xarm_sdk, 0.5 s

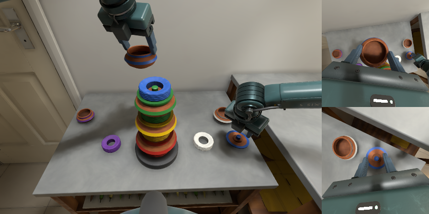R 460 -301 63, 25 -33 -91, -79 -61 0, 42. L 556 41 322, 48 -19 -86, -38 -93 0, 74. Base. Camera 113 -3 492, 74 -3 -67, -4 -100 0
right.set_servo_cartesian([459.7, -301.0, 63.4, 179.8, -24.9, -52.2])
right.set_gripper_position(325)
left.set_servo_cartesian([556.3, 40.8, 321.7, -179.8, -31.1, -22.4])
left.set_gripper_position(571)
base.move(0.0, 0.0, 0.0)

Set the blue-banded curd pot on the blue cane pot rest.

right.set_servo_cartesian([459.6, -301.0, 63.7, 179.8, -24.9, -52.3])
left.set_servo_cartesian([461.1, 9.9, 358.4, -179.8, -31.0, -22.4])
left.set_gripper_position(496)
